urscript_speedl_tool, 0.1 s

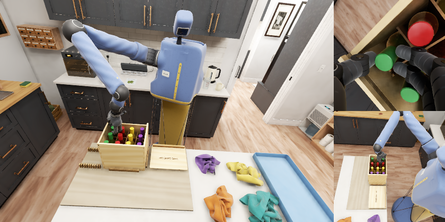R -307 771 786, -24 94 24, 66 34 -67, 28, tips 0 -31 177, 15 20 178, -15 18 179. Base. Camera 1016, 5 59 80, 100 -9 0

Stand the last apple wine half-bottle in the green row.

speedl(in_tool([0.000, -0.017, -0.059, 0.35, -0.01, 0.01]), a=5)
rq_move(209)
set_thumb([0.000, 0.000, 0.000])
set_index([0.000, 0.000, 0.000])
set_middle([0.000, 0.000, 0.000])
set_base([0.000, 0.000, 0.00])
